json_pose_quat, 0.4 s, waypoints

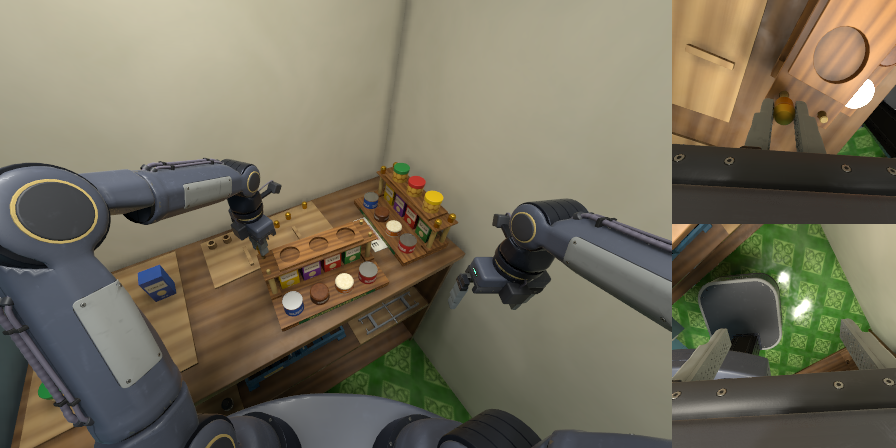R 310 -289 232, 0 0 -100, 0 -100 0, 110. L 490 204 173, 0 0 -100, -64 -77 0, 20. Base. Head 1 46. Camera 52 0 726, 69 1 -73, 1 -100 0
{"right": {"position": [0.310, -0.289, 0.232], "rotation": [0.000, -1.000, 0.000, 0.001], "gripper": 0.110}, "left": {"position": [0.490, 0.204, 0.173], "rotation": [0.000, -0.940, 0.342, 0.000], "gripper": 0.020}, "base": [0.000, 0.000, 0.000], "head": [0.013, 0.811]}

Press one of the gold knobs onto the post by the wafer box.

{"right": {"position": [0.310, -0.288, 0.233]}, "left": {"position": [0.489, 0.204, 0.163], "rotation": [-0.001, -0.940, 0.342, -0.001], "gripper": 0.000}}
